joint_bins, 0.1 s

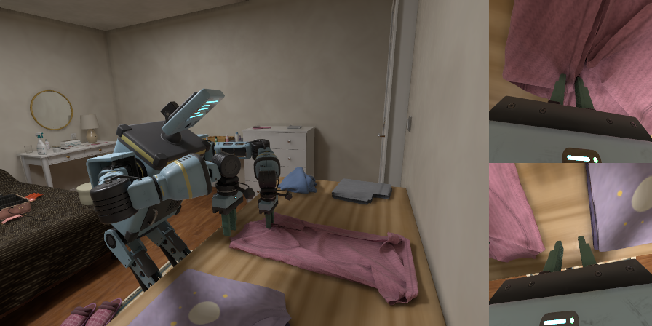R joints 128 45 -84 101 -84 99 -124, 525 -231 935, 1 0 -100, 0 -100 0, 30. L joints 124 24 -103 93 89 -82 69, 531 105 796, 1 7 -100, 0 -100 -7, 19. Torso joints 332. Base. Camera 915 -903 1333, -43 87 -24, 90 43 -4

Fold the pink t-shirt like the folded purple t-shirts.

128 128 128 128 128 128 128 69 128 127 128 127 128 128 128 31 128 128 128 128
